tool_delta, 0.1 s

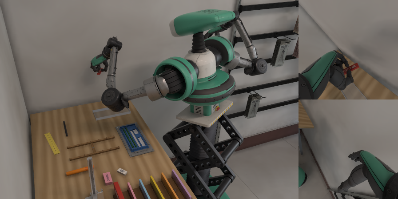R 395 583 1695, 0 100 0, -79 0 62, 96, tips 15 -12 123, 21 106 124, 4 106 125, -13 107 122, -28 104 102. L -281 675 1486, 1 98 19, 100 0 -6, 4, tips 18 -33 106, 19 -59 109, 7 -44 64, -10 -42 57, -22 -41 52. Base. Camera 901, 0 50 87, 100 -1 0

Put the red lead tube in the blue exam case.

R500500500t500500500 L507525556498501505496t500498498i501505497m500501501r500500500l501501501
